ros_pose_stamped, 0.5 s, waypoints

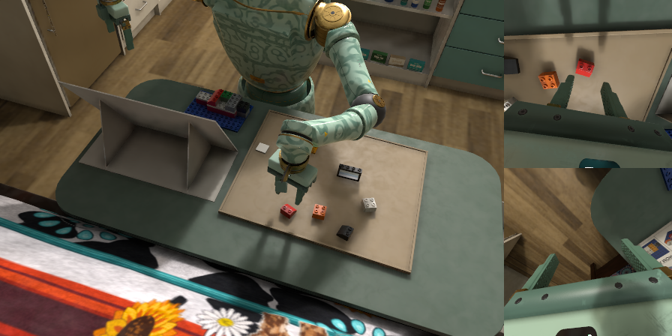R 455 -332 183, 0 0 -100, 35 94 0, 110. L 649 361 71, -1 0 -100, -10 -100 0, 48. Base. Camera 1272 590 957, -56 -31 -77, -50 87 2
right_pose: {position: {x: 0.4549, y: -0.3320, z: 0.1828}, orientation: {x: 0.175, y: 0.985, z: 0.000, w: 0.002}}
right_gripper: {position: 0.1100}
left_pose: {position: {x: 0.6495, y: 0.3613, z: 0.0705}, orientation: {x: -0.999, y: 0.048, z: 0.004, w: 0.001}}
left_gripper: {position: 0.0476}
base: {forward: 0.0000, left: 0.0000, turn_left: 0.000}

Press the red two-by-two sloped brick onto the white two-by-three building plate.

right_pose: {position: {x: 0.4551, y: -0.3323, z: 0.1828}, orientation: {x: 0.175, y: 0.985, z: 0.000, w: 0.001}}
left_pose: {position: {x: 0.6627, y: 0.3700, z: 0.0595}, orientation: {x: -0.996, y: 0.092, z: 0.000, w: 0.005}}
